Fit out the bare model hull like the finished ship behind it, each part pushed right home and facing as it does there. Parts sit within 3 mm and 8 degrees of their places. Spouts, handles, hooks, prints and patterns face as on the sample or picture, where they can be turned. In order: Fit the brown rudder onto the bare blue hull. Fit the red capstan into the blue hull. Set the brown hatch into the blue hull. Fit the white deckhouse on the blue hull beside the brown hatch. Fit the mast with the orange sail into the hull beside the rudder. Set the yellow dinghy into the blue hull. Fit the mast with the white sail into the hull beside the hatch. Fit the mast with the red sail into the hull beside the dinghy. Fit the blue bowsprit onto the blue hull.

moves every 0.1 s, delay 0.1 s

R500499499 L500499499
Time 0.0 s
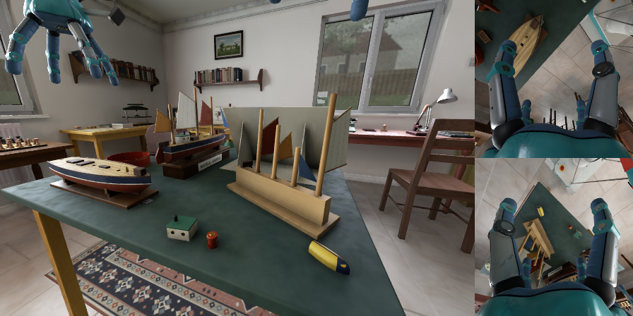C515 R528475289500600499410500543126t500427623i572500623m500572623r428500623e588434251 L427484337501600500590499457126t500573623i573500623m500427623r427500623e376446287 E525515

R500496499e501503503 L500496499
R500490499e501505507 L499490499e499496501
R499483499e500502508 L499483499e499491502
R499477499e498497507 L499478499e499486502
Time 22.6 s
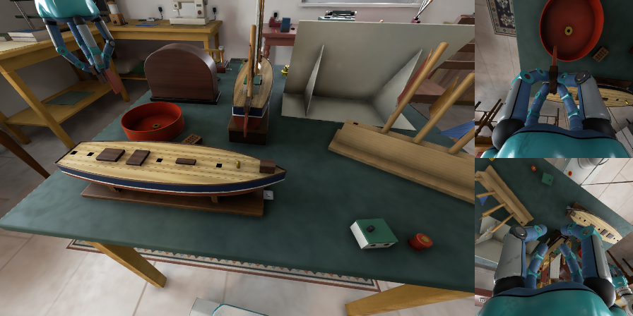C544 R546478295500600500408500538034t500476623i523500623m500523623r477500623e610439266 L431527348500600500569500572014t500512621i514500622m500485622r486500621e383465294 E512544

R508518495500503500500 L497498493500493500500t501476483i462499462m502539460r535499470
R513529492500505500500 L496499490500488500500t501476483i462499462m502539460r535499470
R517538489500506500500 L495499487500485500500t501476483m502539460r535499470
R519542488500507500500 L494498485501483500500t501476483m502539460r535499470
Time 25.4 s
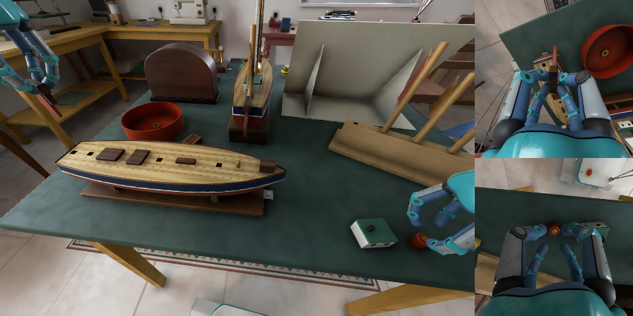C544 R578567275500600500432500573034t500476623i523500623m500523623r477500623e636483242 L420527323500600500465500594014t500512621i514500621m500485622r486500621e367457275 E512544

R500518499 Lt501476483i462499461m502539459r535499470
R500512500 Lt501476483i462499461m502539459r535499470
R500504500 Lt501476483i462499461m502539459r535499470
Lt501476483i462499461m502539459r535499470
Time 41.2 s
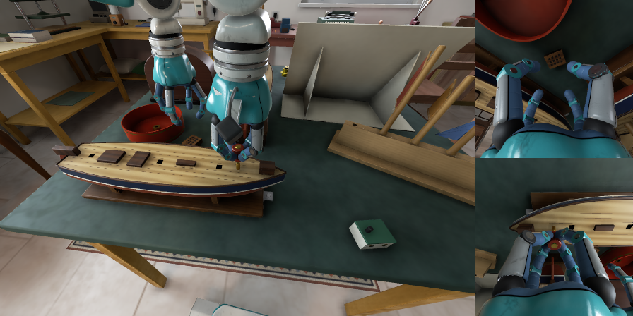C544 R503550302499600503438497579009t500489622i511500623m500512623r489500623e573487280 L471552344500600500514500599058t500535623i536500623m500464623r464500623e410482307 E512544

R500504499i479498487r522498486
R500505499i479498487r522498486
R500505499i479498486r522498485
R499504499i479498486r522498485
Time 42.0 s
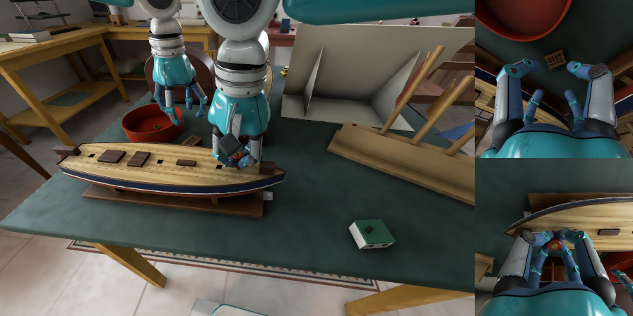C544 R503554302499600503438497579009t500490622i511500622m500512623r489500622e572490279 L471552344500600501514499599058t500535623i536500623m500464623r464500623e410482307 E512544

R500509499i478498486r523498485
R500510499t500516490i477498485m500476484r524498484
R500510499i477498485r524498484
R500509499i477498485r524498484
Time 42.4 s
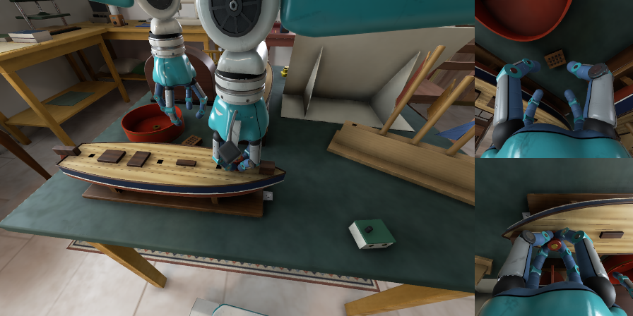C544 R503556303499600503438496579009t500490622i511500622m500512623r489500622e572491279 L471552344500600501514499599058t500535623i536500623m500464623r464500623e410482307 E512544

R500509499i477498485r524498484
R500510499i477498485r524498484e499503499 L500499500
R500513499i476500484e498504499
R500515499
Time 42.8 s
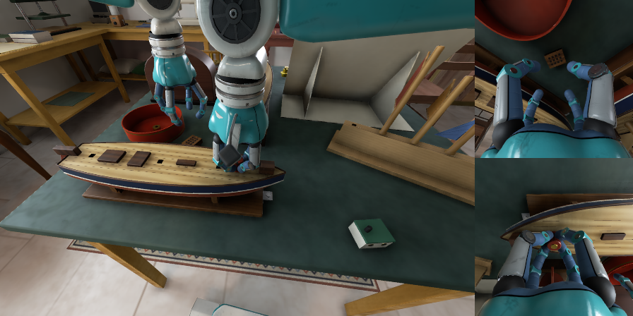C544 R503557303498600504438496579009t500490622i511500622m500511622r488500622e572491279 L471552344500600501514499599058t500535623i536500623m500464623r464500623e410482307 E512544

R500499501500500500500t500518489i475500483m500474483r526500483
R500499500m500474482r526500482
Ri474500482
Rt500518488
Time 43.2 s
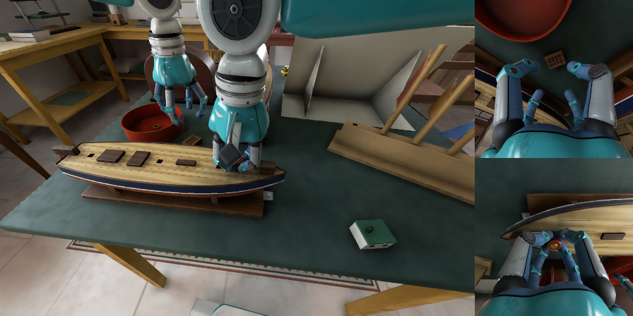C544 R503556302498600504438496579009t500489622i511500622m500511622r489500622e572490279 L471552344500600500514500599058t500535623i536500623m500464623r464500623e410482307 E512544

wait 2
R500500499
Rt500514492i480500488m500480488r520500488
Rt500505498i493500497m500493497r507500497
Rt500499500i501500500m500501500r499500500
R500500499t500498500i502500500m500502500r498500500
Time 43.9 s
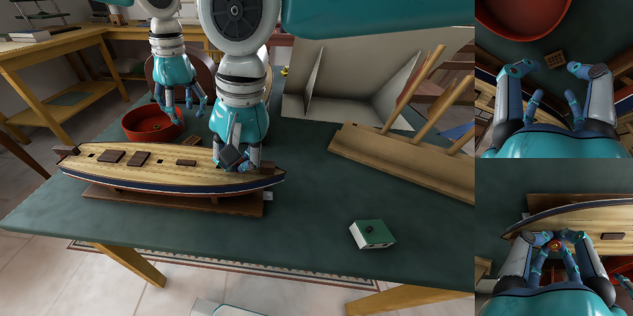C544 R503556302498600504438496579010t500489623i511500623m500512623r488500623e572490279 L471552344500600501514500599058t500535623i536500623m500464623r464500623e410482307 E512544

Rt500497500i503500500m500503500r497500500
Rt500496500i504500500m500503500r496500500
Rt500491500i508500500m500507500r493500500 L500499499
Rt500493500
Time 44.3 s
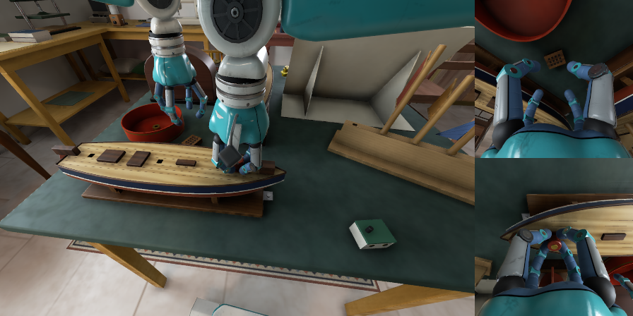C544 R503557302498600504438496579018t500485623i515500623m500516623r484500623e572490279 L471552344500600500514500599058t500535623i536500623m500464623r464500623e410482307 E512544

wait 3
Rr499500500
hold
hold
R500490499 L500500499500502500500
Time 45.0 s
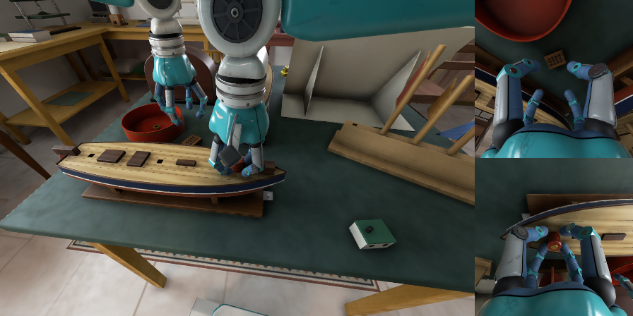C544 R503557302498600504438496579029t500479623i521500623m500521623r479500623e572491279 L471552344500600500514500599058t500535623i536500623m500464623r464500623e410482307 E512544

R501481498t500495500i505500500m500505500r495500500 L500503500500506500500
R506476497500502500500t500487500i513500500m500513500r487500500 L500507501500510500500
R515475496499505500500t500485500i515500500m500515500r485500500 L500510501500513500500
R530480493499510500500 L500512501500515500500
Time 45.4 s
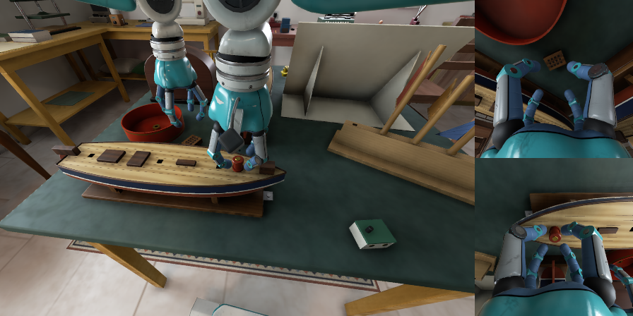C544 R505550302498600504439496579039t500474623i526500623m500525623r474500623e574487280 L471554344500600500523500597058t500535623i536500623m500464623r464500623e411483307 E512544

R544486490499515499500 L500512501500516500500
R550489488498517500500 L500511501500514500500
R550490488498518500500 L500509500500512500500
R546492489499518499500e543495484 L500506500500509500500
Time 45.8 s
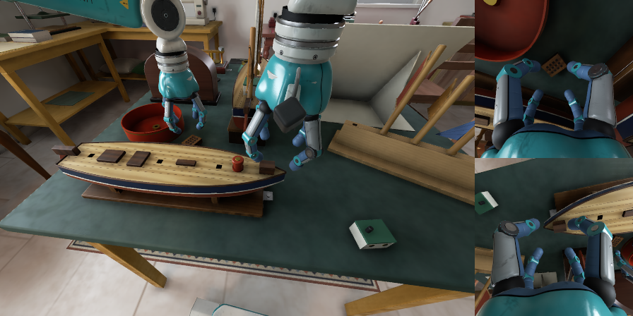C544 R522543298499600502456498590060t500463623i537500623m500537623r463500623e592485277 L471560345500600500544500590058t500535623i536500623m500464623r464500623e413486307 E512544

R542495491499518499500e537495484 L500503500500505500500
R535502492499516500500e531501483 L499500500500502500500
R528508493499514500500e523504485
R516511496499510499500
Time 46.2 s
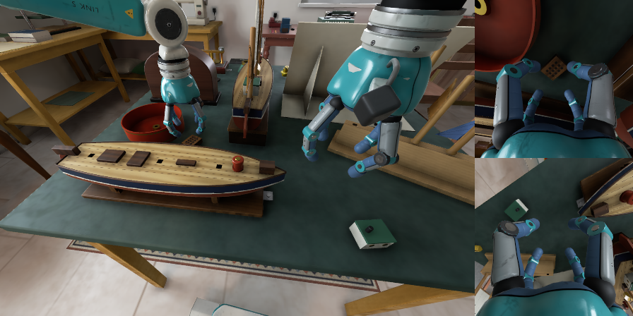C544 R539542294500600501479499598061t500463623i537500623m500537623r463500623e609484269 L472562345500600500552501585058t500535623i536500623m500464623r464500623e414487307 E512544

R506511498499506499500
R501507499
hold
hold
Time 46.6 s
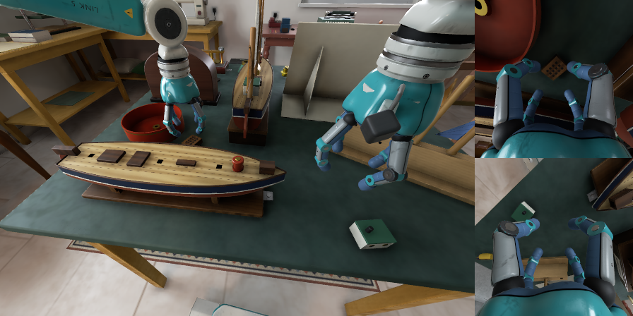C544 R545547293501600499492501600061t500463623i537500623m500537623r463500623e612486267 L471562345500600499552501585058t500535623i536500623m500464623r464500623e414487307 E512544

L500499499
L501500499
L504505498501500500500
L507511497
L507517497
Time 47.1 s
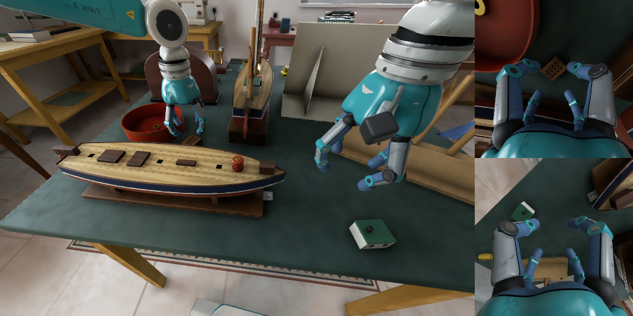C544 R545547293501600499492501600061t500463623i537500623m500537623r463500623e612486267 L472563345500600500552500585058t500535623i536500623m500464623r464500623e414488307 E512544

L504521497500500499500
L502518498
L500513499
L500507499
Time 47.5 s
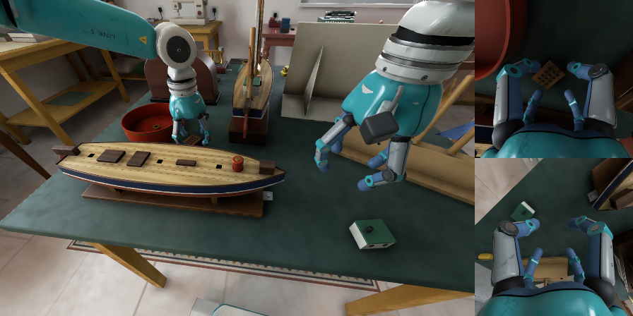C544 R545547293501600499492501600061t500463623i537500623m500537623r463500623e612486267 L474572345501600500552500585058t500535623i536500623m500464623r464500623e418493306 E512544

hold
hold
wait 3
L500497500
hold
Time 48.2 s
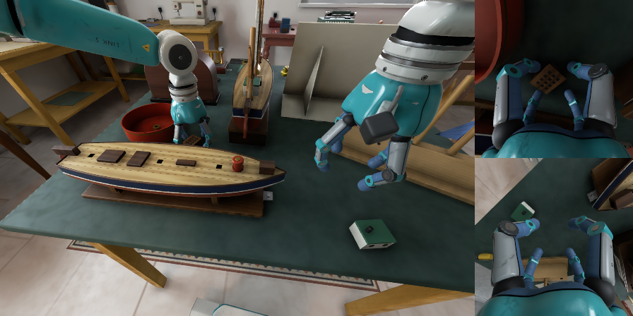C544 R545547293501600499492501600061t500463623i537500623m500537623r463500623e612486267 L474574345501600500552499585058t500535623i536500623m500464623r464500623e418494306 E512544

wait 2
L499499499t500492500i492500500m500509500r508500500
L498499499t500489500i488500500m500512500r511500500
L497498500t500489500i488500500m500512500r511500500
L496498500t500495500i494500499m500503499r506500500
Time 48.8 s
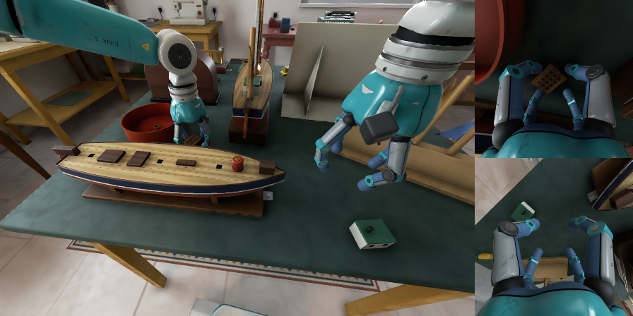C544 R545547293501600499492501600061t500463623i537500623m500537623r463500623e612486267 L474574345501600500552499585046t500529623i530500623m500470623r470500623e418494306 E512544

L496499499t500488495i482500492m500519491r516500493
L497499499t500476486i466500479m500536477r531500481
L498499500t500468478i458500467m500544465r537500470
L498498500t500469479i460500469m500543467r532500475
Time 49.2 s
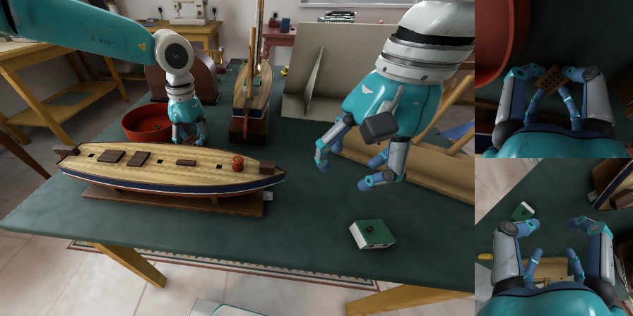C544 R545547293501600499492501600061t500463623i537500623m500537623r463500623e612486267 L473574345501600500552499585039t500526623i525500622m500473622r482500620e417493305 E512544

Lt500470480m500543468r531500477
Li460500470r530500478
Lt500470481
hold
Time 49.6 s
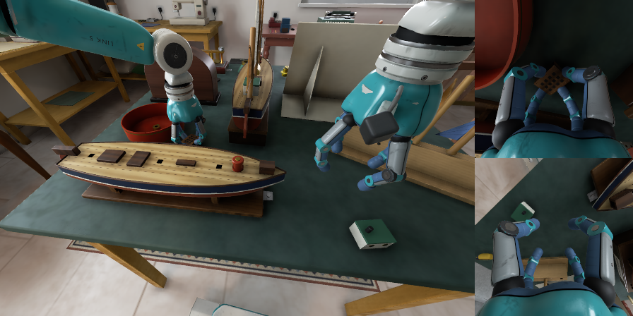C544 R545547293501600499492501600061t500463623i537500623m500537623r463500623e612486267 L472574345501600500552499585038t500525622i524500622m500474622r482500619e416493305 E512544

hold
R505503495 L500492499
R511508490501501500500 L500484499
R519515483 L499476498500497500500
R524520477500501501500 L499472496500494500500
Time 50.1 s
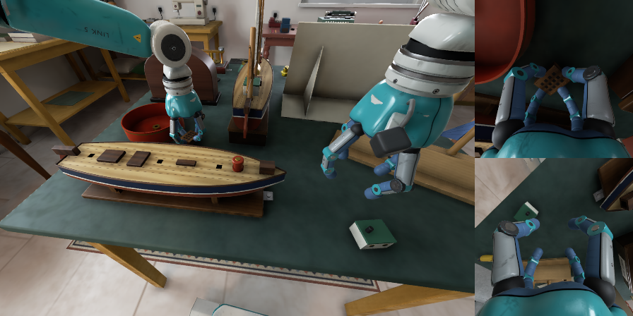C544 R548550290500600500493500600061t500463623i537500623m500537623r463500623e614487265 L472569345501600500552499586038t500525622i524500622m500474622r482500619e415492306 E512544

R525521476500501501500 L498470493500489501500
R522518479 L498471490500485501500
R516513485 L497475490500486500500
R510508490500501500500 L497479492500488500500
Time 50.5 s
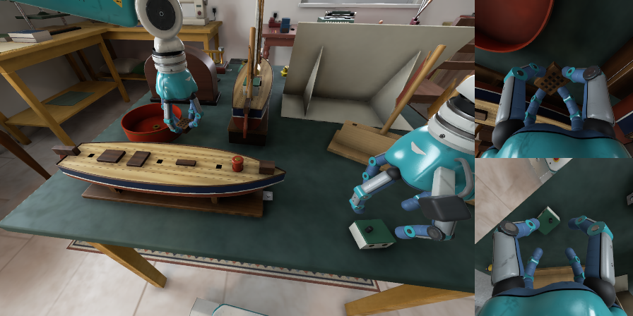C544 R558559281500600500494500600061t500463623i537500623m500537623r463500623e624491255 L471557342500600501536499593038t500525622i524500622m500474622r482500619e410485306 E512544

R504503495 L499484495499491500500
L499490497499495500500
L499495498500498500500
hold
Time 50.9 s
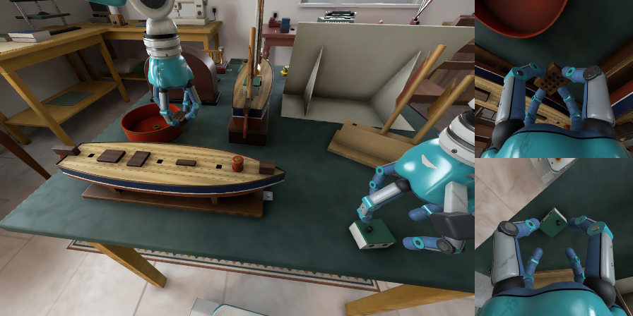C544 R560561279499600500495500600061t500463623i537500623m500537623r463500623e626492252 L470552340500600500525500597038t500525622i524500622m500474622r482500619e408482306 E512544

Lr530500479
hold
L500499499
hold
hold
L500499498
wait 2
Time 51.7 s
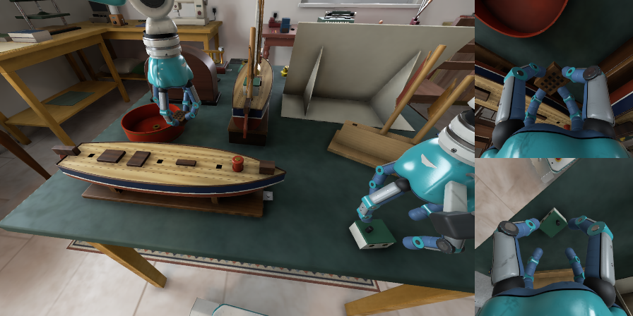C544 R560560279499600500495500600061t500463623i537500623m500537623r463500623e626492252 L470552339500600500525500597038t500525622i524500622m500474622r482500619e408482306 E512544

hold
R500507499
R501515498500499499500
R501519498 Li460499470m501543468r529499480
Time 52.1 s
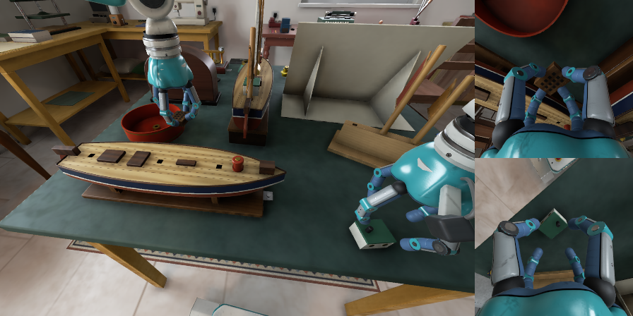C544 R560563279500600500495500600061t500463623i537500623m500537623r463500623e626493252 L470552339500600500525500597038t500525622i524500622m500474622r482500619e408482306 E512544

R500521498
R500519498
R500513499
R500506500
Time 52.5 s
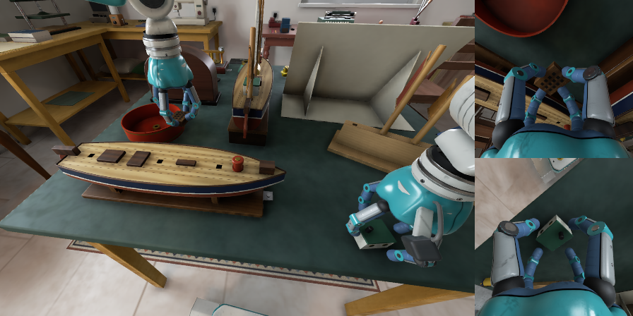C544 R560572279500600500494500600061t500463623i537500623m500537623r463500623e624498250 L470552339500600500525500597038t500525622i524500622m500474622r482500619e407482306 E512544

hold
R500499499
hold
Rt500504500i496500500m500496500r504500500 Lt500470480i460499469m501543467r529499480
Rt500511500i489500500m500488500r512500500
Rt500511500i489500500m500488500
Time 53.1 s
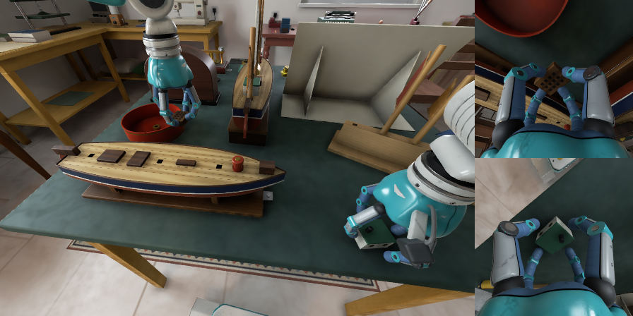C544 R560573279500600500494500600060t500464623i536500623m500536623r463500623e624499250 L470552339500600500525500597038t500525622i524500622m500474622r482500619e407482306 E512544

Rt500511500i489500500m500488500r512500500 Li460499470m501543468r529499481
Rt500502499i496500498m500496498r504500498 Li460499470m501543468r529499481
Rt500510495i480500491m500483491r520500491 Li460499470m501543468r529499481
Rt500522487i464500478m500467478r536500478 Li460499469m501543467r529499480
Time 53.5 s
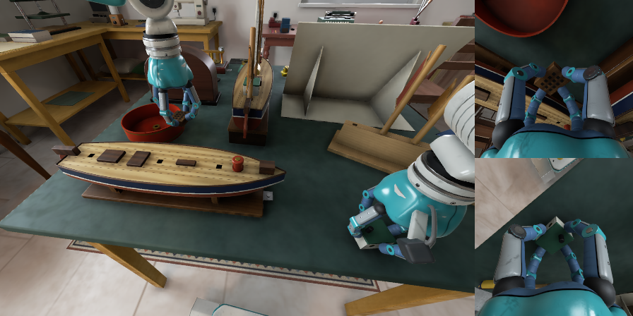C544 R560573279500600500494500600037t500475623i530500624m500525623r471500624e624499250 L470552339500600500525500597038t500525621i524500622m500474622r482500619e408482306 E512544

Rt500529481i456500468m500461470r543500468 Li460499469m501543467r529499480
Ri458500471m500463473r542500470 Li460499470m501543468r529499481
Rt500526483 Li460499470m501543468r529499481
Rr541500471 Li460499470m501543467r529499481
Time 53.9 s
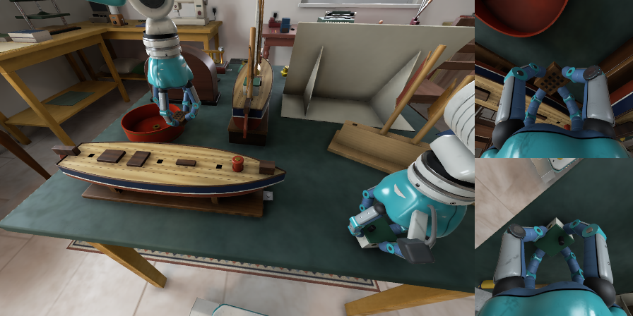C544 R560573279500600500494500600031t500478621i527500621m500522621r474500621e624499250 L470552339500600500525500597038t500525621i524500622m500474622r482500619e408482306 E512544

Li460499470m501543467r529499481
Li460499470m501543467r529499481
R499498499 Li460499470m501543467r529499481
R499492499 L497497493500499500500i460499470m502543467r529499481
R499485500 L493494484500498500500i460499470m502543467r529499481
R498478502500498500500 L488490472500497500500i460499470m502543467r529499481
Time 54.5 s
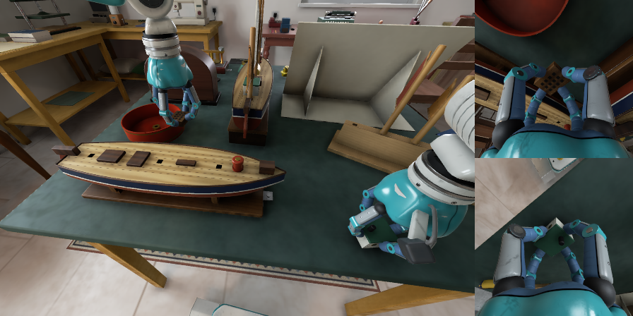C544 R560572279500600500494500600031t500478621i527500621m500522621r474500621e624498250 L470552338500600500524500597038t500525621i524500622m500474622r482500619e407482306 E512544

R495473505500495500500e500483510 L484487463500496501500i460499470m502543467r529499481
R490471510500490500500 L482486457500495501500i460499469m502543467r529499481
R485471514500486500500 L481487456500494500500i460499469m502543467r529499481
R483472516500485500500 L483493460500495500500i460499469m502543467r529499481
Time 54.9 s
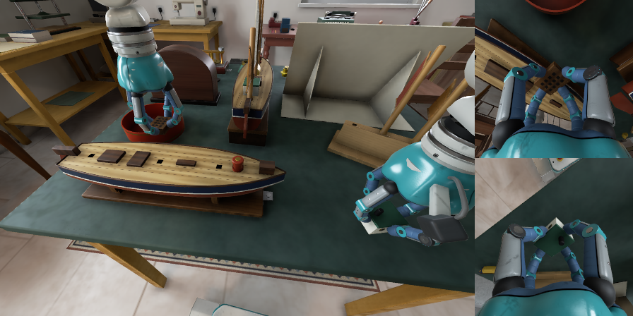C544 R558561281500600500486500599031t500478621i527500621m500522621r474500621e623492255 L463547323499600500518500598038t500525621i524500622m500474622r482500619e396479302 E512544

R483471517500484500500 L486500467500496501500i460499469m502543467r529499481
R484471518500484500500 L492507480i460499469m502543467r529499481
R484472517500485500500 L497509492i460499469m502543467r529499481
R486476514501487500500 L499506497i460499469m502543467r529498481e500501500
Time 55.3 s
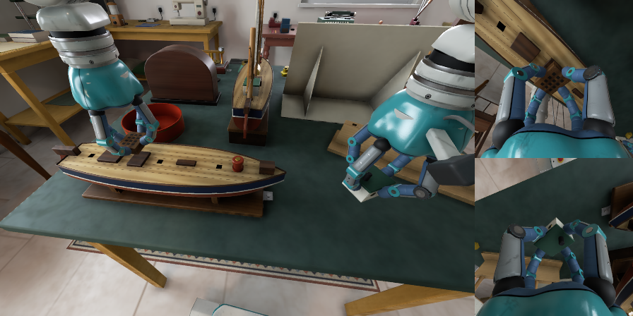C544 R551549289500600500462500593031t500478621i527500621m500522621r474500621e617485263 L457547310498600501512499599038t500525621i524500622m500474622r482500619e388478297 E512544

R489480511501489500500 Li460499470m502543467r529498482
R493485508500492500500 Li460499470m502543467r529498482
R495490505500495500500 Li460499469m502543467r529498481
Li460499470m502543467r529498481
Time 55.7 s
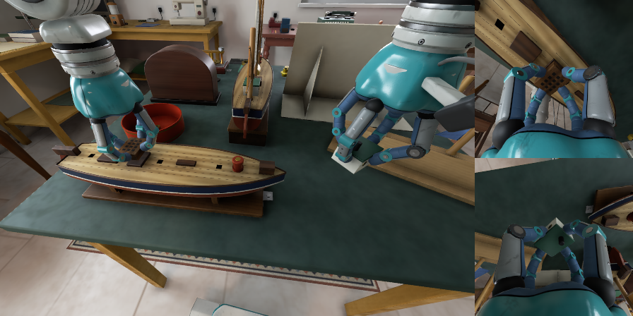C544 R546541295500600500447500585031t500478621i527500621m500522621r474500621e613480268 L457549309498600501512500599038t500525621i524500622m500474622r482500620e388478297 E512544

Li460499470m502543467r529498481
R500499499 Li460499470m502543467r529498481
Li460499470m502543467r529498481
L500500500i460499470m502543467r529498481
L500502499i460498470m502543467r529498481
L499503499500500499500i460498470m502543467r529498481
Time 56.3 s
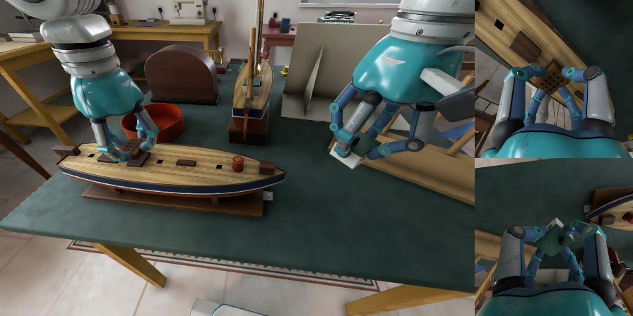C544 R545540296500600500446500584031t500478621i527500621m500522621r474500621e612479268 L457549309498600501513500599038t500525621i524500622m500474622r482500620e388478297 E512544

L499504499i460498469m502543466r529498481
L499504499i460498469m502543466r529498481
L499504499500500499500i460498469m502543466r529498481
L499504500i460498469m502543466r529498481
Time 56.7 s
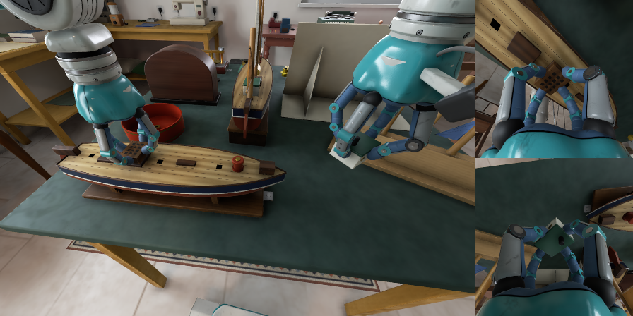C544 R545540296500600500446500584031t500478621i527500621m500522621r474500621e612479268 L457552309499600500513500599038t500525621i524500622m500474622r482500620e388480297 E512544

Ri459499471m500464474r541499471 L499505500i460498469m502543466r529498481
L500505499i460498469m502543466r529498481
L500504499i460498469m502543466r529498481
L500504499i460498469m502543466r529498481
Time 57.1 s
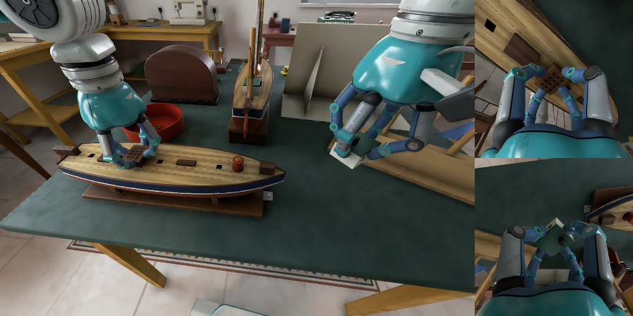C544 R545540296500600500446500584031t500478621i527500621m500522621r474500621e612479268 L457554309500600500512500599038t500525621i524500622m500474622r482500620e388481296 E512544

L500505499i460498469m502543466r529498481
L500505499i460498469m502543466r529498481
L500508499i460498470m502543467r529498482
L500510499i460498470m502543468r528498482
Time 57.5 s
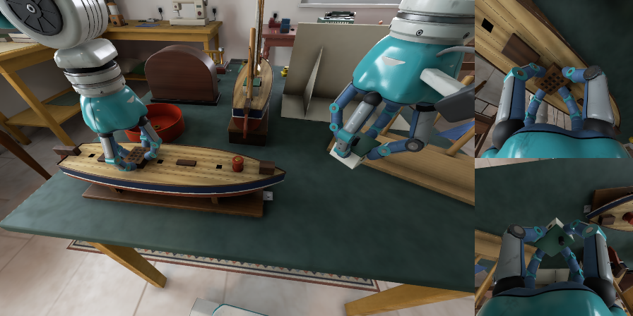C544 R545540296500600500446500584031t500478621i527500621m500522621r474500621e612479269 L457555310500600501512499599038t500525621i524500621m500474622r482500619e388482296 E512544

L500512499t500471482m500542469r532500475
L500514499
L500515499
L500499501
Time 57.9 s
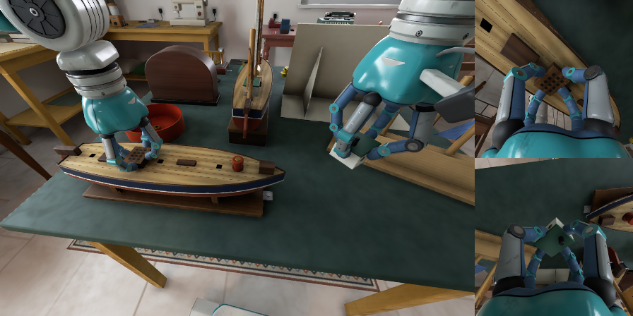C544 R545540296500600501446499584031t500478621i527500621m500522621r474500621e612480269 L457556310499600501512499599038t500525621i525500621m500474621r483500618e388482297 E512544

L499499500i460500471m500542470r531500477
L500501500
hold
hold
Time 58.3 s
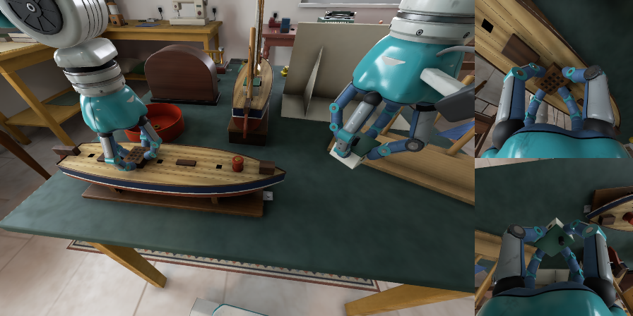C544 R545540296500600500446500584031t500478621i527500621m500522621r474500621e612479269 L457555310499600501512500599038t500525621i524500621m500474621r482500619e388482296 E512544

hold
L500500499
Lt500477488i467500480m500535479r525500483
Lt500492497i487500496m500514496r510500496
Lt500501500i500500501m500500501r500500501
L500500499t500502500i501500500m500498500r499500500
Lt500502500i502500500m500497500r497500500
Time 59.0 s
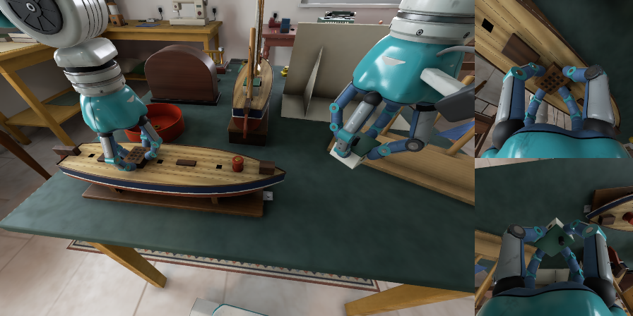C544 R545540296500600500446500584031t500478621i527500621m500522621r474500621e612479268 L457555310499600500512500599042t500527621i526500622m500472623r481500620e388482296 E512544

Lt500502499i502500499
Lt500502500
Lt500501500
Lt500500501i503500500m500499500r494500501
Lt500502501i504500501m500498500r491500502
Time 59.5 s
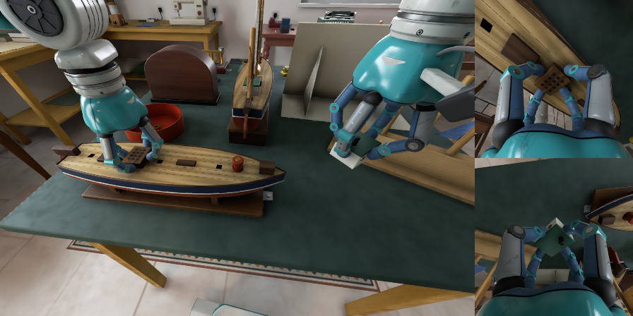C544 R545540296500600500446500584031t500478621i527500621m500522621r474500621e612479268 L457556309500600500512500599047t500530621i528500622m500470622r479500620e388482296 E512544

Ri459499471m500464475r541499471 Lt500503501m500497500r491500502
Ri459499471r541499471 Lt500503501i503500501r493500502
Ri459499471r541499471 Lt500502501m500498501
Ri459499471r541499471 L500497499
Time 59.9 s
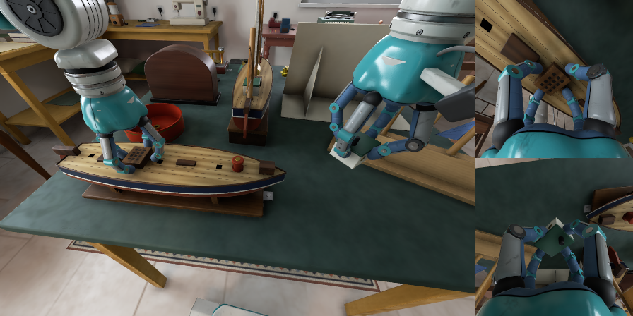C544 R545540296500600500446500584031t500478620i527500621m500522621r474500621e612479268 L457556309500600500512500599051t500532622i532500623m500468623r470500622e388482296 E512544

Ri459499471r541499471 L500491499r498500501
Ri459499471r541499471 L500484500
Ri459499471r541499471 L500477500
Ri459499471r541499471 L500472500
